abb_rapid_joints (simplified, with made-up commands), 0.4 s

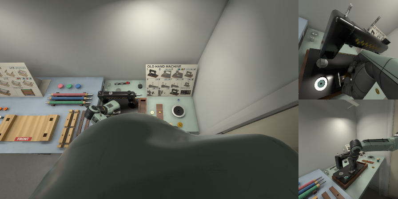R joints -28 6 88 -37 -92 86, 532 102 92, 0 0 -100, 50 -86 0, 8, tips 22 36 129, 24 73 131, 8 53 76, -13 51 68. Torso joints 821. Base. Camera 90 -23 982, 43 -17 -89, -36 -93 0
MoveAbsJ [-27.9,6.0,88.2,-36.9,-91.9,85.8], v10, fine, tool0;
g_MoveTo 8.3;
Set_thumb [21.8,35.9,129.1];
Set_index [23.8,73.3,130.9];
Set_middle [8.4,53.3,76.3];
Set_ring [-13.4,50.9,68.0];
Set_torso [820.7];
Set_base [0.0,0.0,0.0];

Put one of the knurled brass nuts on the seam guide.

MoveAbsJ [-28.1,5.7,87.1,-36.9,-90.4,87.1], v20, fine, tool0;
g_MoveTo 0.0;
Set_thumb [22.3,43.7,125.2];
Set_index [24.8,65.8,127.4];
Set_middle [8.4,53.3,76.2];
Set_ring [-13.4,50.9,67.9];
Set_base [-0.1,0.0,0.0];
